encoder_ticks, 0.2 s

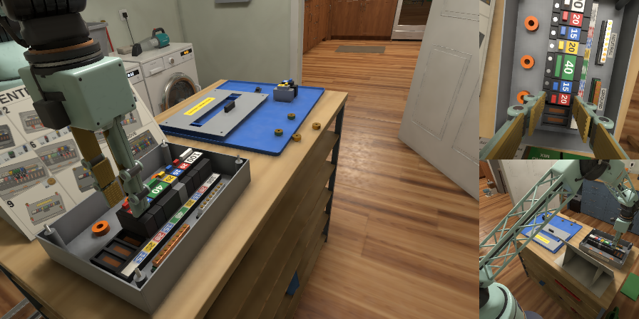R joints 17 52 81 0 48 69, 904 -273 992, 0 0 -100, 100 6 0, 54. Torso joints 220. Base. Camera 1305 -487 1312, -46 69 -55, 86 51 -9
2246,2638,2965,2049,2590,2835,54,220,0,0,2048

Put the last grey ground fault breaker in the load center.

2223,2610,2975,2049,2607,2857,60,220,0,0,2048
